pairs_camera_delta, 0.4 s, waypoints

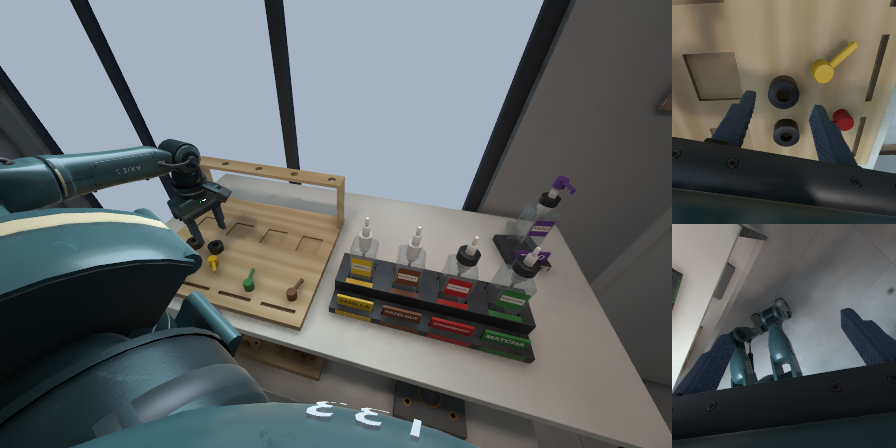R 468 187 69, 0 76 65, 51 56 -65, 110. L -323 20 671, 0 76 64, -52 55 -65, 56. Base. Head 39 40. Camera 1337, 0 -76 -65

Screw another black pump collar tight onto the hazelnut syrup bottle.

R: position x=+0 y=+0 z=+0 | L: position x=-5 y=+15 z=+15 rotation rx=+0.3 ry=-0.3 rz=-0.2
